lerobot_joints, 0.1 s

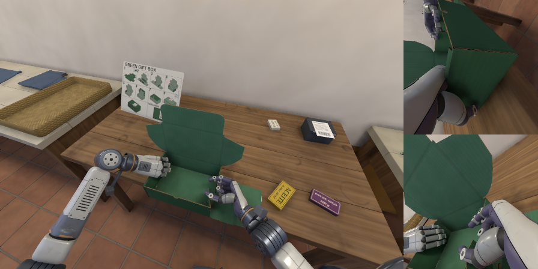R joints -30 23 -18 130 7 -14 87, 384 -73 82, 42 89 -19, 90 -43 -3, 23, tips 16 21 124, 15 75 126, 6 44 74, -10 40 66, -21 39 59. L joints 18 27 -21 102 72 -75 -101, 515 115 28, 55 -25 -80, 42 91 0, 8, tips 13 -37 124, 21 -59 124, 4 -61 124, -12 -59 122, -27 -60 109. Torso joints 669. Base. Head -7 45. Camera 123 -11 604, 71 -9 -70, -12 -99 0
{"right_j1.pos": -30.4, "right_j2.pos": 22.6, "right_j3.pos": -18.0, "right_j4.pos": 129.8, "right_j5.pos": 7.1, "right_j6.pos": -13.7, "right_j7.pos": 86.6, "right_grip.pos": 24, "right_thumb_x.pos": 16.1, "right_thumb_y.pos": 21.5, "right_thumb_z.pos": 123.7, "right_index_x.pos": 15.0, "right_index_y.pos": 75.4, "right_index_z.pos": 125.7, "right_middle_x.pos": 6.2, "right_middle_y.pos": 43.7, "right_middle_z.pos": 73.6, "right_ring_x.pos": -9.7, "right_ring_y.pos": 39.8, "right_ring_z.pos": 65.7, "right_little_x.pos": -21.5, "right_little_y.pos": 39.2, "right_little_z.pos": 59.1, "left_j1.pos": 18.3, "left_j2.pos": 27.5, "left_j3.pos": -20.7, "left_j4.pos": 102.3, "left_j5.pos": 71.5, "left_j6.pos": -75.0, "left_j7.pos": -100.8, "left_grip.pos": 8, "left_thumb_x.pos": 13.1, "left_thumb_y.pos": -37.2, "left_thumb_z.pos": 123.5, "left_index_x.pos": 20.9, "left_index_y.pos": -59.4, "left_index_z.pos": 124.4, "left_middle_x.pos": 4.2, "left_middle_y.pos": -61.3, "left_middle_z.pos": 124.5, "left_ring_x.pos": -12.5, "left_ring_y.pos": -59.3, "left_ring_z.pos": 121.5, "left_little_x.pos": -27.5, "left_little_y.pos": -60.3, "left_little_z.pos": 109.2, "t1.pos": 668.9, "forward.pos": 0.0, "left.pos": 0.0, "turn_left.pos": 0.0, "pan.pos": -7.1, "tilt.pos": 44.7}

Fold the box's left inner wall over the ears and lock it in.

{"right_j1.pos": -29.7, "right_j2.pos": 22.9, "right_j3.pos": -18.4, "right_j4.pos": 128.3, "right_j5.pos": 7.7, "right_j6.pos": -14.0, "right_j7.pos": 86.9, "right_grip.pos": 36, "right_thumb_x.pos": 4.1, "right_thumb_y.pos": 13.2, "right_thumb_z.pos": 123.2, "right_index_x.pos": 11.1, "right_index_y.pos": 81.0, "right_index_z.pos": 125.4, "right_middle_x.pos": 6.2, "right_middle_y.pos": 43.9, "right_middle_z.pos": 74.5, "right_ring_x.pos": -9.7, "right_ring_y.pos": 39.9, "right_ring_z.pos": 65.8, "right_little_x.pos": -21.2, "right_little_y.pos": 39.3, "right_little_z.pos": 59.1, "left_j1.pos": 16.7, "left_j2.pos": 26.8, "left_j3.pos": -20.5, "left_j4.pos": 99.4, "left_j5.pos": 72.4, "left_j6.pos": -72.4, "left_j7.pos": -106.4, "left_grip.pos": 0, "left_thumb_x.pos": 15.1, "left_thumb_y.pos": -41.9, "left_thumb_z.pos": 122.5, "left_index_x.pos": 20.9, "left_index_y.pos": -60.4, "left_index_z.pos": 124.3, "left_middle_x.pos": 4.2, "left_middle_y.pos": -61.9, "left_middle_z.pos": 124.5, "left_ring_x.pos": -12.1, "left_ring_y.pos": -58.6, "left_ring_z.pos": 120.8, "left_little_x.pos": -27.4, "left_little_y.pos": -60.2, "left_little_z.pos": 109.2, "t1.pos": 666.7, "forward.pos": 0.0, "left.pos": 0.0, "turn_left.pos": 0.0, "pan.pos": -7.1, "tilt.pos": 44.7}
